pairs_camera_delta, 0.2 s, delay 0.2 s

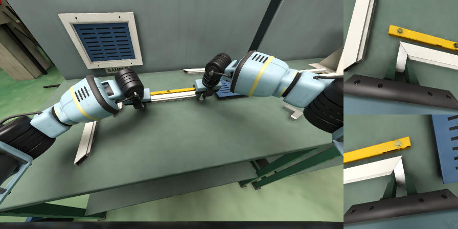R 153 -91 605, -7 39 92, 98 -13 13, 23. L -151 -49 565, -9 23 97, 98 -14 12, 23. Base. Head 0 47. Camera 401, 0 -68 -73

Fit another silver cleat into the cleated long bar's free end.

R: position x=-3 y=-12 z=+13 rotation rx=+0.0 ry=+0.2 rz=+0.4 grip=+13 | L: position x=-4 y=-14 z=+13 rotation rx=+0.0 ry=-0.2 rz=-0.3 grip=+13
